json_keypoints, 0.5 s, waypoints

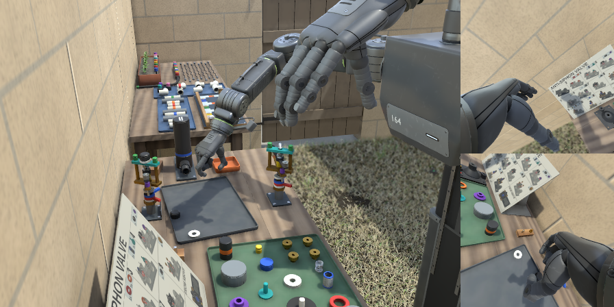R 517 -289 1009, -1 0 -100, 90 43 -1, 28, tips 13 12 91, 13 67 91, 5 37 62, -8 34 56, -18 33 50. L 543 339 1389, 0 0 -100, -100 0 0, 81, tips 13 10 103, 18 -89 104, 3 -90 105, -11 -90 102, -24 -88 86. Base. Camera 757 708 1522, -26 -88 -40, -96 29 -3
{"right": {"points": [518.4, -288.5, 1129.4, 495.1, -298.8, 1009.7, 538.2, -278.3, 1009.1], "thumb": [12.8, 11.6, 90.6], "index": [13.0, 67.0, 91.5], "middle": [5.0, 36.7, 62.1], "ring": [-8.3, 33.6, 55.7], "little": [-18.1, 32.8, 49.7]}, "left": {"points": [543.5, 338.8, 1509.0, 492.9, 339.0, 1389.1, 593.5, 338.9, 1388.8], "thumb": [12.6, 10.3, 103.3], "index": [17.7, -89.0, 104.3], "middle": [3.3, -89.5, 105.3], "ring": [-10.5, -90.1, 102.1], "little": [-23.6, -87.9, 85.7]}, "base": [0.0, 0.0, 0.000]}

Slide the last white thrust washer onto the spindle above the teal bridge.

{"right": {"points": [589.2, -258.8, 1005.2, 565.7, -264.7, 885.3, 611.9, -252.3, 885.1], "thumb": [12.6, 11.0, 91.0], "index": [13.0, 66.4, 91.7], "middle": [5.0, 36.8, 61.4], "ring": [-8.3, 33.6, 55.8], "little": [-18.0, 32.8, 49.6]}, "left": {"points": [542.7, 339.3, 1509.1, 492.2, 339.4, 1389.2, 592.8, 339.4, 1389.1]}, "base": [0.1, 0.0, 0.000]}
